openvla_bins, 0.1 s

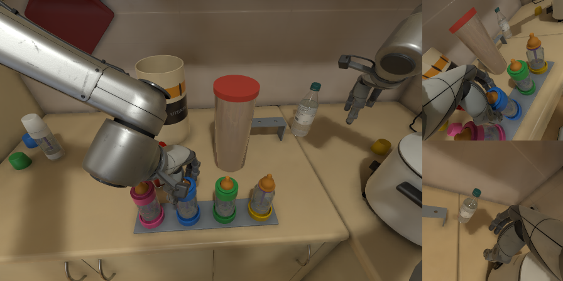R 384 -76 563, 0 74 68, 53 -57 63, 46, tips 13 19 134, 26 82 135, 7 82 135, -11 44 71. L -64 109 485, 1 75 66, -38 62 -69, 57, tips 12 -13 133, 26 -85 135, 7 -87 135, -11 -47 61. Base. Head -13 42. Camera 546, 0 -74 -67

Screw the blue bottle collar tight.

128 128 128 128 128 128 113 128 128 128 128 128 128 128 128 128 128 128 128 128 128 128 129 97 100 164 128 127 128 128 128 128 128 128 128 129 128 128 128 128 128 128 128
